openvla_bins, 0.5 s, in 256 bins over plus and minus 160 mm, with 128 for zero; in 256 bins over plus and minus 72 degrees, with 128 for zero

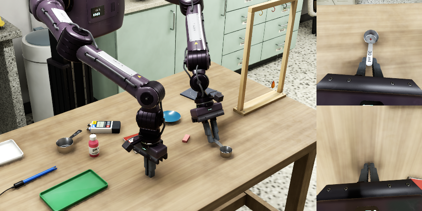R -27 218 1443, 0 86 51, -72 -36 60, 5. L 198 118 1591, 24 97 6, -87 24 -43, 16. Base. Camera 922, 1 -87 -50

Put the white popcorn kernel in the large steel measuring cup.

104 77 111 128 128 128 13 128 128 128 128 128 128 21 128 128 128
